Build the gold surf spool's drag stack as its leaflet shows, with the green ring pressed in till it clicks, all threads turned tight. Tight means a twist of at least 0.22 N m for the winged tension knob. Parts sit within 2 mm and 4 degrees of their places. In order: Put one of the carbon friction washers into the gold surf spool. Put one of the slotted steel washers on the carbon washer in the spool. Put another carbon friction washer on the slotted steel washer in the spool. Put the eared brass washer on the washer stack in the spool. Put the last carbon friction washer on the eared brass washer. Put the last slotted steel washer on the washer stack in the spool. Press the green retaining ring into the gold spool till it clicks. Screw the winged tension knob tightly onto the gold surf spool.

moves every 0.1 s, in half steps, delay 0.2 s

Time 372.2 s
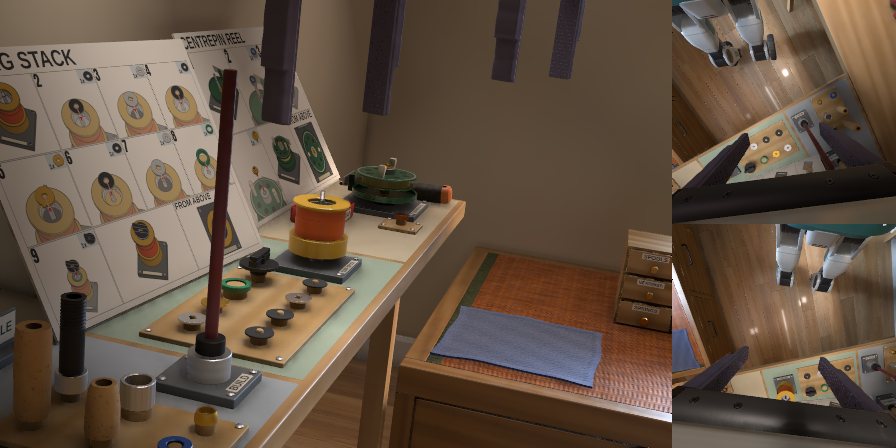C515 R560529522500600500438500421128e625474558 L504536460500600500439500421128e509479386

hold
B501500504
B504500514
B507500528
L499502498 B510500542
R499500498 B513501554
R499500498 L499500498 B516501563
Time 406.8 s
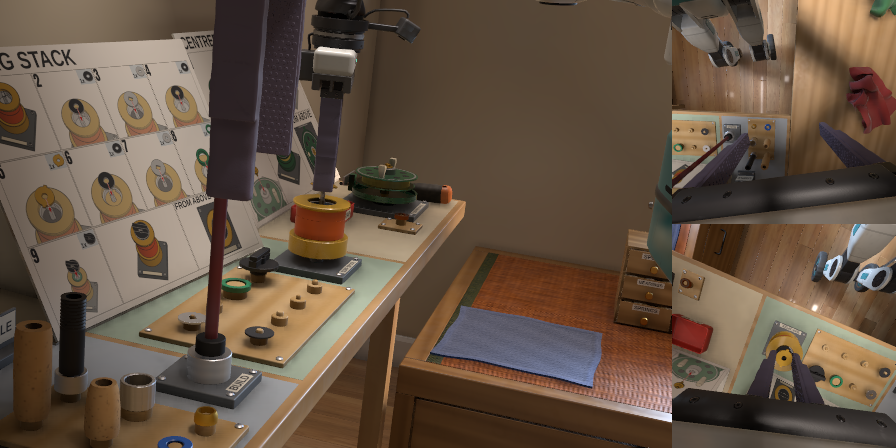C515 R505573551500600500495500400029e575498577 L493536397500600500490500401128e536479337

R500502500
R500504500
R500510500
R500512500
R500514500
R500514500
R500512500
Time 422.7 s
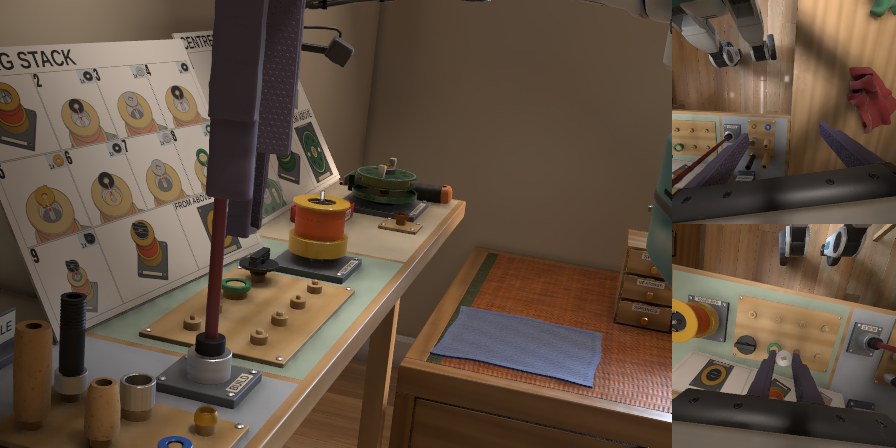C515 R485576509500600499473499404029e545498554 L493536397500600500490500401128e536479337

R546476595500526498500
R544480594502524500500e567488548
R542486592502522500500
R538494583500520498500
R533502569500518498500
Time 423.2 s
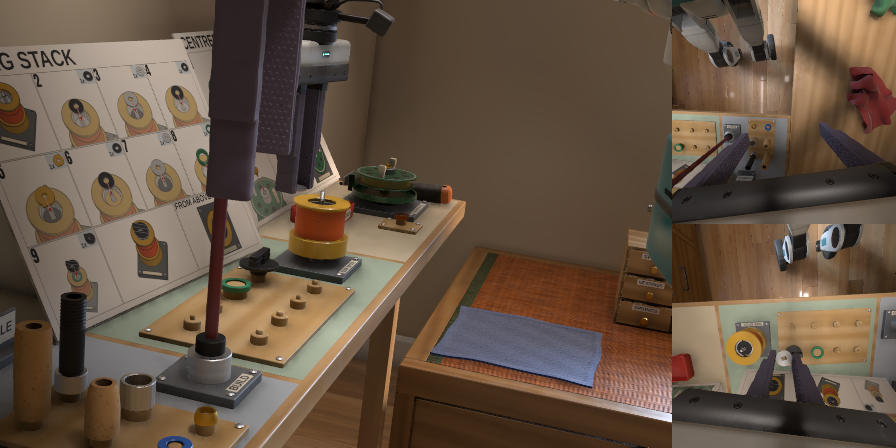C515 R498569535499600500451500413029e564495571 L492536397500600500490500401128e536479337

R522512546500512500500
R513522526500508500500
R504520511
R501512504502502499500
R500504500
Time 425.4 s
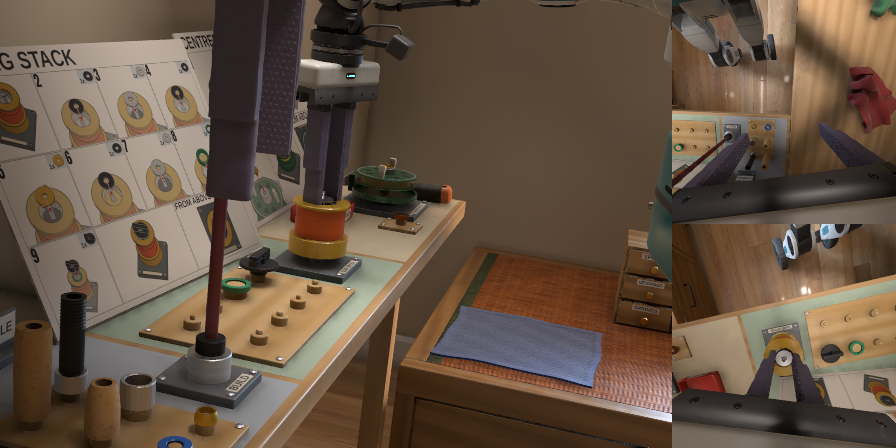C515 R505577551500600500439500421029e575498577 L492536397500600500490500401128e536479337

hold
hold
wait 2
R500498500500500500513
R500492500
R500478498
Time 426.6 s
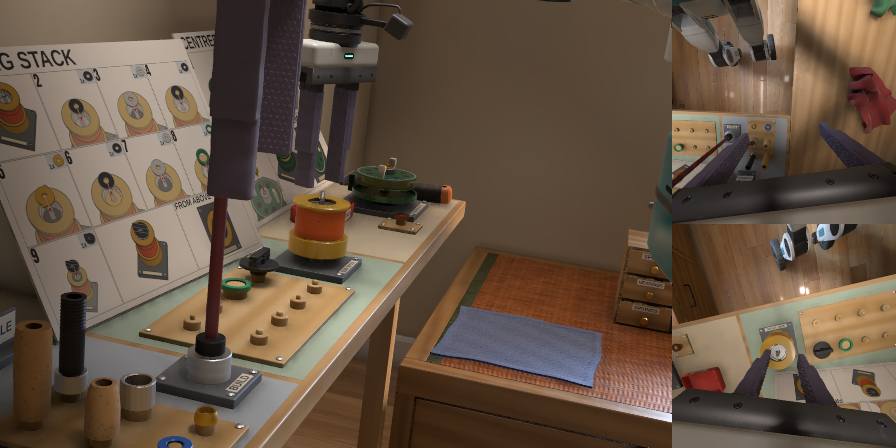C515 R503570547499600500439500421049e574497576 L493536397500600500490500401128e536479337

R452526415
R453534419
R454540424
R459542429
R466546443
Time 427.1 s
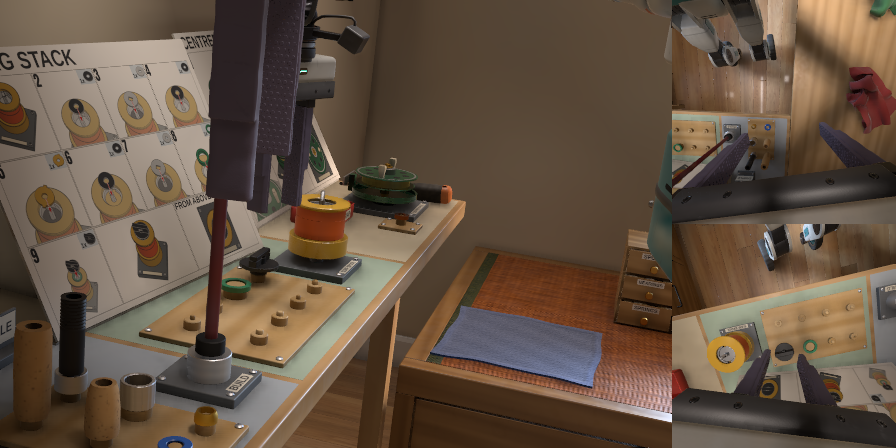C515 R490575525501600501438501421049e555497564 L493536397500600500490500401128e536479337

R475548457
R485544476
R492534490
R497522497
R500512498
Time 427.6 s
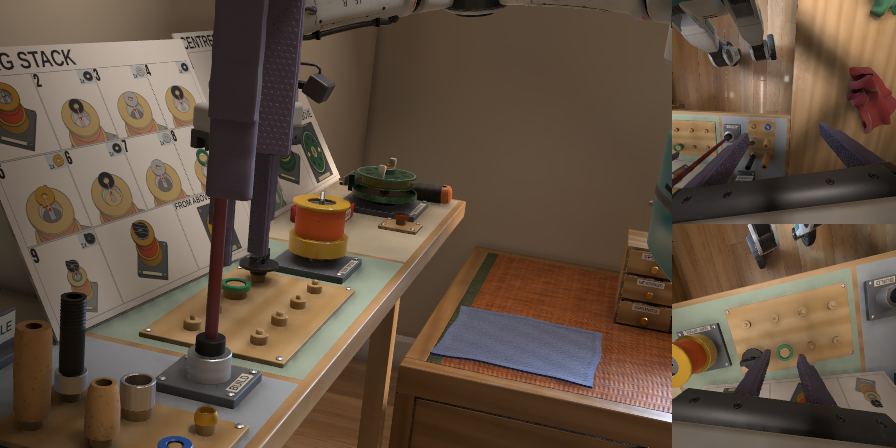C515 R483587513501600501438501421049e544503553 L492536397500600500490500401128e536479337

hold
hold
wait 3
R500504500
R500510502
R500518502
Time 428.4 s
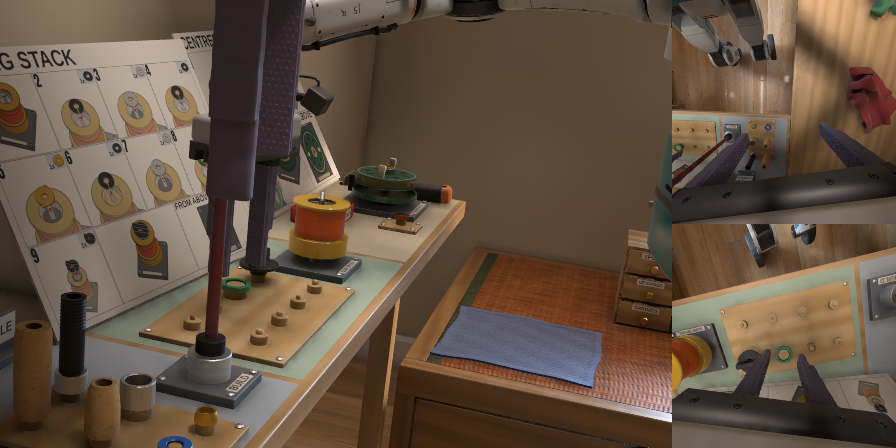C515 R483590512500600500439500421049e544505552 L493536397500600500490500401128e536479337

R500524502
R500520500
R500512500
hold
R500502500
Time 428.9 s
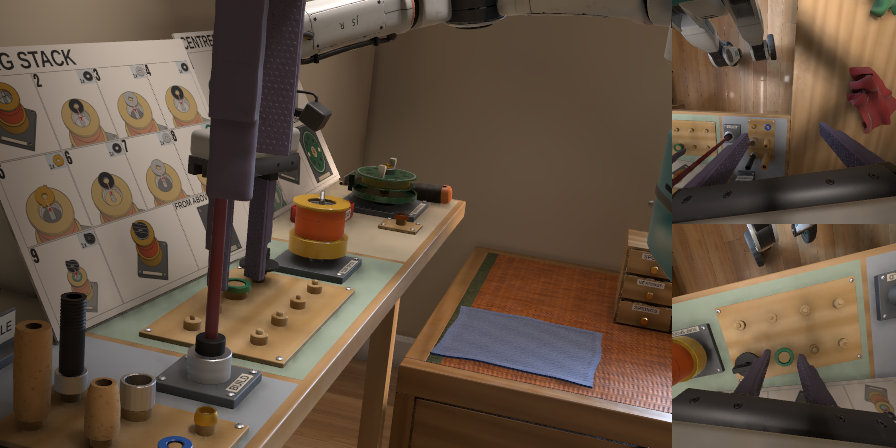C515 R483594513500600500438500421049e544507552 L492536397500600500490500401128e536479337

R500500500500500500482
hold
hold
hold
hold
hold
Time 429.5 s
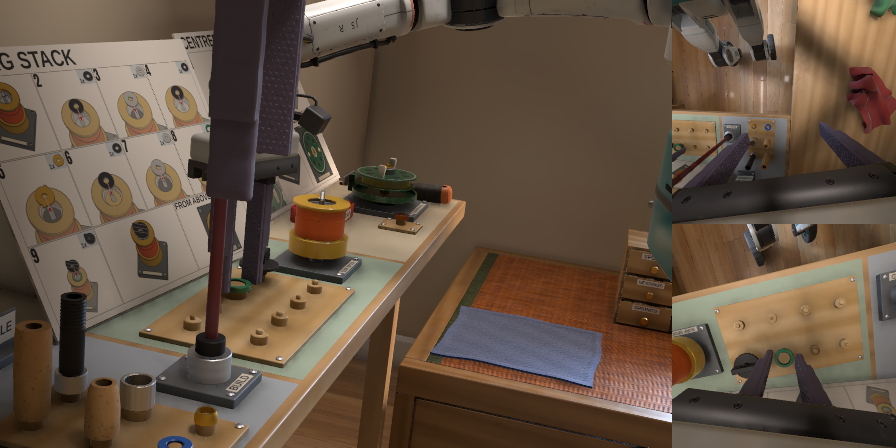C515 R483595513500600500439500421034e544507551 L493536397500600500490500401128e536479337

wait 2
R500498500
R500492500
R500476500
R501460502
R509442514
R518430529
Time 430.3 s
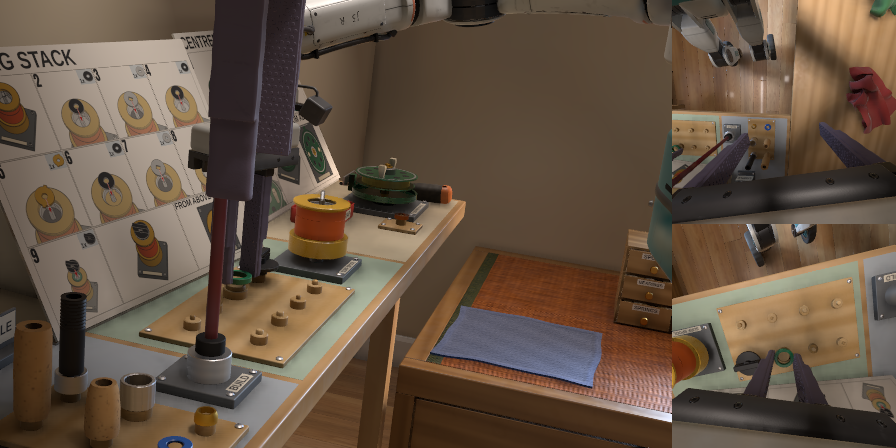C515 R483591513500600500439500421034e544506552 L492536397500600500490500401128e536479337

R529434550
R539444569e553468554
R545452578e564474558
R549456581e564480552
R549466581
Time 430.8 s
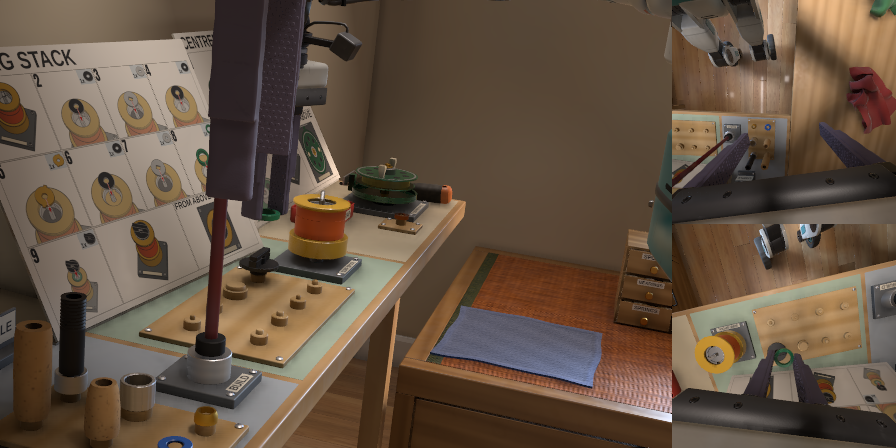C515 R490575525499600500439500421034e552498562 L492536397500600500490500401128e536479337

R549478581
R544492576
R536502564
R525514541
R513520522
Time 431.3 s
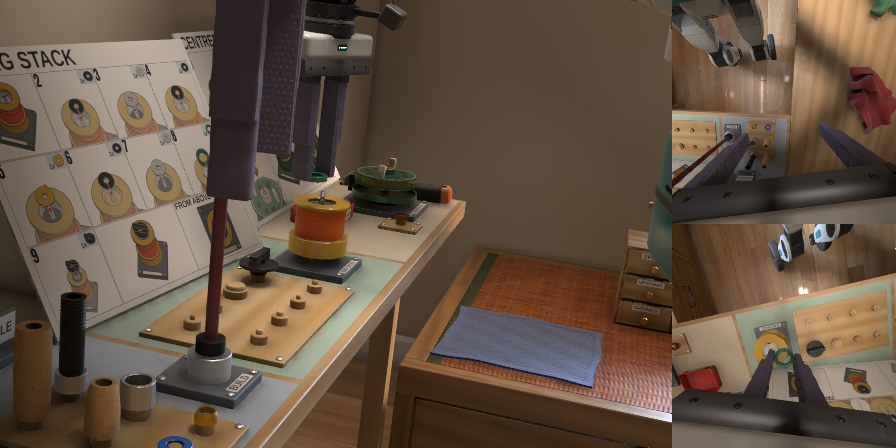C515 R502568545500600500438500421034e571495575 L493536397500600500490500401128e536479337

R504518509
R501512502
hold
hold
hold
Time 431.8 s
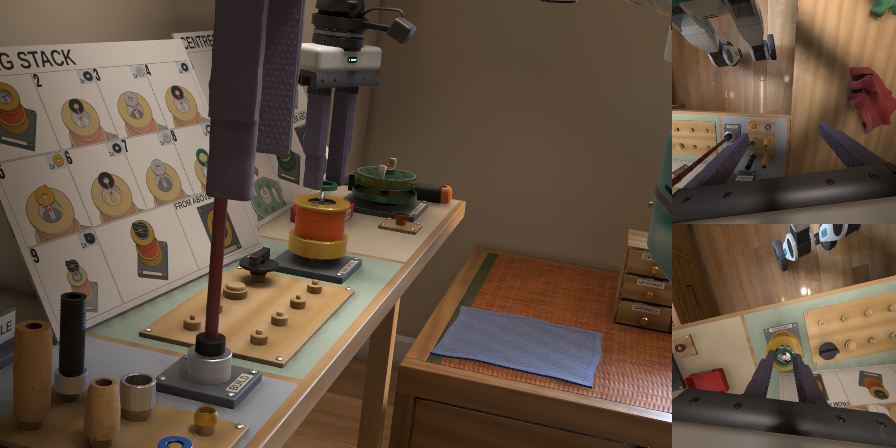C515 R505572551500600500439500421034e575497577 L492536397500600500490500401128e536479337

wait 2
R498502501
R498506501
R500510500
R500514500
R500516500
R500516500
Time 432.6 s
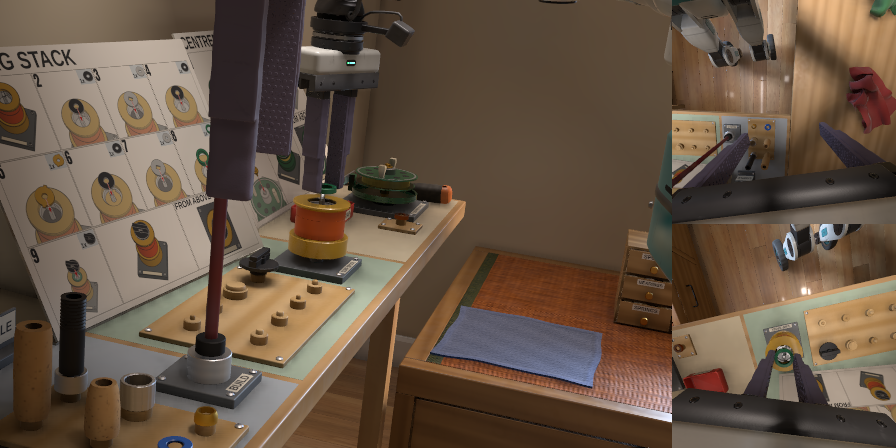C515 R505573551500600500439500421034e575497577 L492536397500600500490500401128e536479337

R500512500
R500506500
R500502500
R500502500500500500507
hold
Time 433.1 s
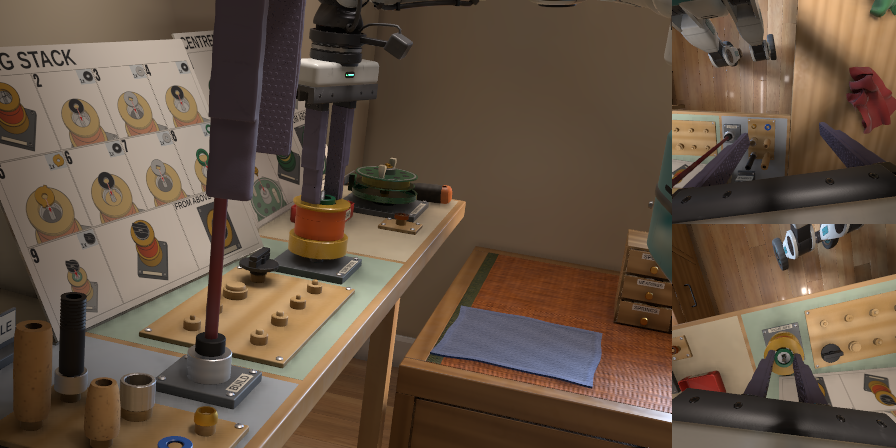C515 R505577551500600500439500421034e575498577 L493536397500600500490500401128e536479337

R500500500
hold
hold
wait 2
R500496500
R500492500
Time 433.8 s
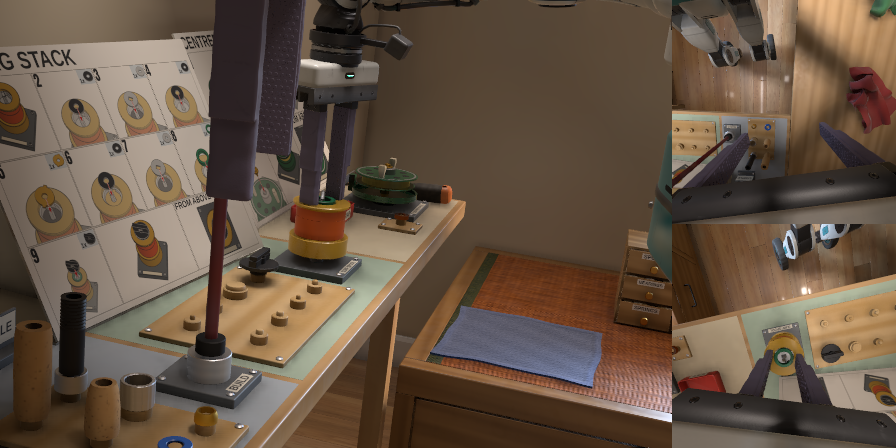C515 R505577551500600500439500421041e575498577 L493536397500600500490500401128e536479337

R500492500
R500492500
hold
hold
R500500500500500500481
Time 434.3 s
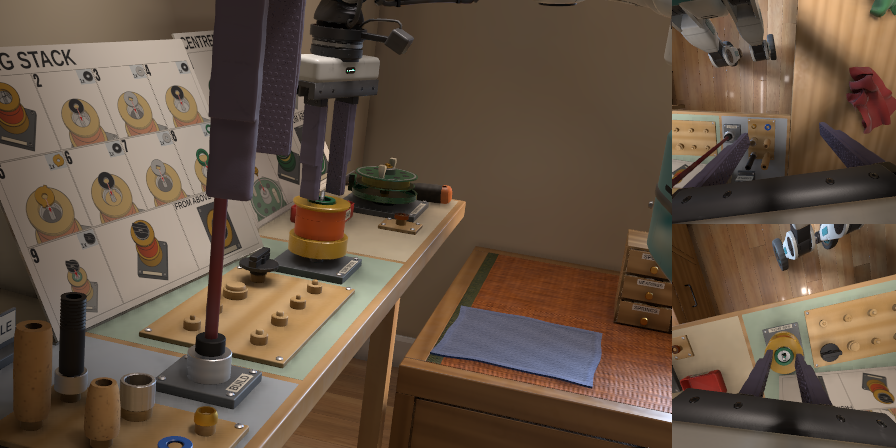C515 R505575551500600500439500421041e575498577 L493536397500600500490500401128e536479337

hold
hold
hold
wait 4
R500504500
R500506500
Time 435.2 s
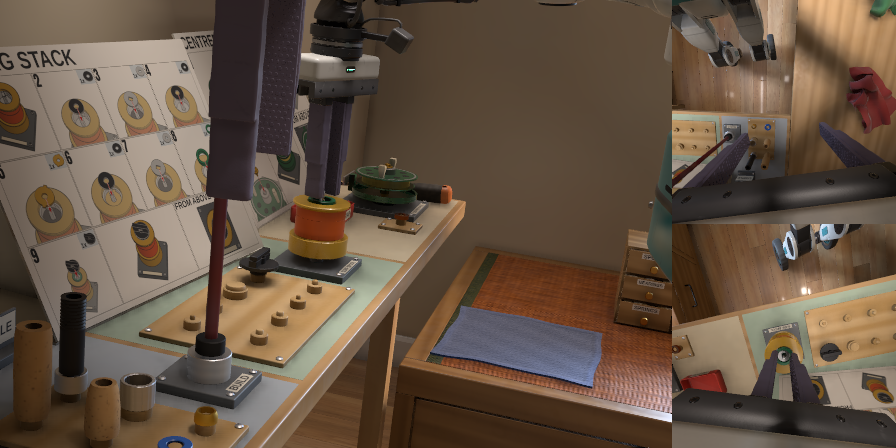C515 R505575551500600500439500421022e575498577 L493536397500600500490500401128e536479337

R500508500
R500510500
R500512500
R502518500
R502522500
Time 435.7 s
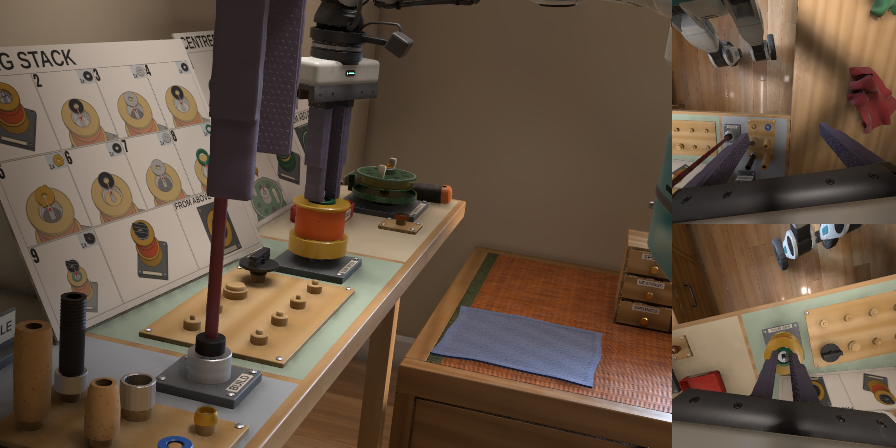C515 R505576551500600500438500421022e575498577 L493536397500600500490500401128e536479337

R502528500
R502530500
R502532500
hold
R500532500
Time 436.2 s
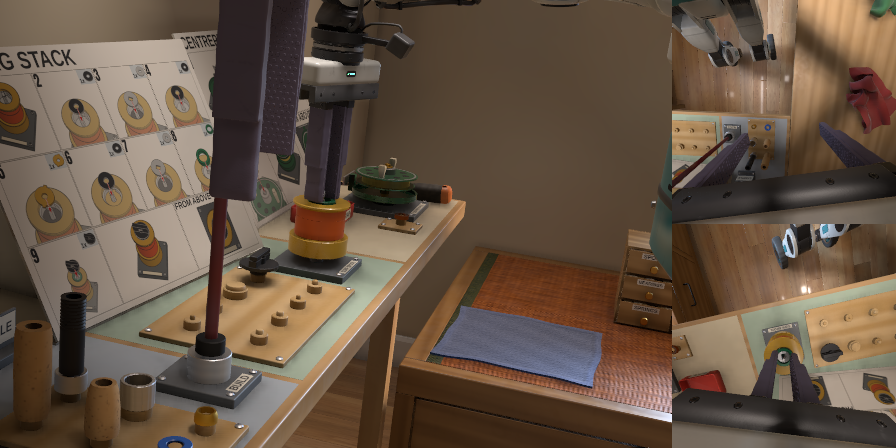C515 R505576551499600501438500421022e575499577 L493536397500600501490500401128e536479337

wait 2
R500528500
R500524500
R500508500
R499490498498502500538
R489468487500504500500e493484496
R478454470500506500500e476478488
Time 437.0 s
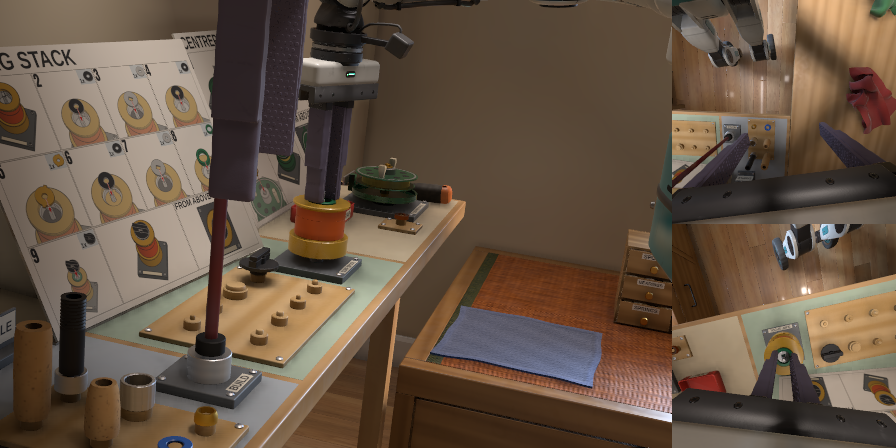C515 R505576551500600500439500421022e575499577 L493536397500600500490500401128e536479337

R461472446500510500500e451482474
R449500430500512500500
R445524430500512500500
R451540435500510500500
R462554450500508502500
